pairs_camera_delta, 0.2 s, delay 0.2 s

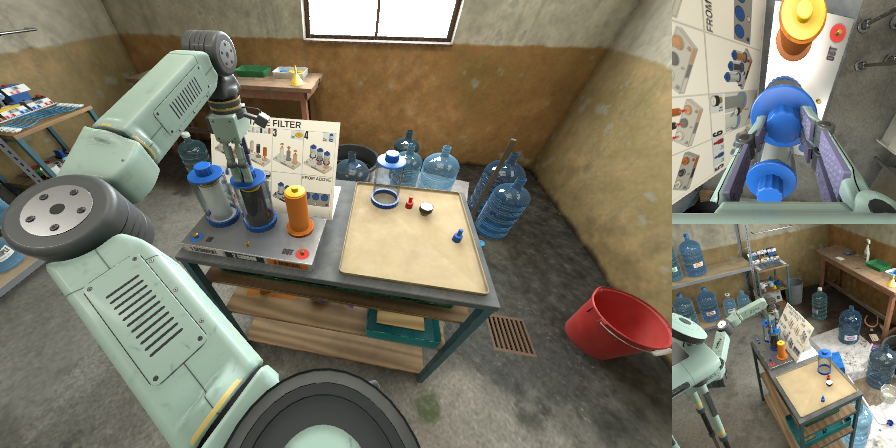R -231 -139 618, 0 71 70, -2 70 -71, 40. Camera 557, 0 -71 -70

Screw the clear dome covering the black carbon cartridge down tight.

position x=+1 y=+1 z=+1 rotation rx=+0.0 ry=+38.0 rz=+37.7 grip=-6
